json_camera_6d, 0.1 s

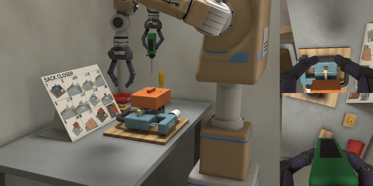R 65 -245 1832, -4 97 24, -97 -10 23, 34, tips 0 -24 144, 0 27 146. L -70 -36 1350, 1 97 23, -91 -9 40, 27, tips 0 22 146, 0 -22 146. Base. Camera 512, 0 -97 -23
{"right": {"position": [0.065, -0.245, 1.832], "rotation": [-0.247, 0.223, -0.943, -0.968, -0.096, 0.231], "gripper": 0.034, "thumb": [0.000, -0.024, 0.144], "index": [0.000, 0.027, 0.146]}, "left": {"position": [-0.070, -0.036, 1.350], "rotation": [-0.406, 0.211, -0.889, -0.914, -0.088, 0.397], "gripper": 0.027, "thumb": [0.000, 0.022, 0.146], "index": [0.000, -0.022, 0.146]}, "base": [0.000, 0.000, 0.000]}

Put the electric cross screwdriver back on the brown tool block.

{"right": {"position": [0.074, -0.233, 1.878], "rotation": [-0.355, 0.223, -0.908, -0.934, -0.122, 0.335], "gripper": 0.019, "thumb": [0.000, 0.017, 0.121], "index": [0.000, -0.032, 0.105]}, "left": {"position": [-0.070, -0.036, 1.350], "rotation": [-0.407, 0.211, -0.889, -0.914, -0.087, 0.397], "gripper": 0.028, "thumb": [0.000, 0.022, 0.146], "index": [0.000, -0.022, 0.146]}, "base": [0.000, 0.000, 0.000]}
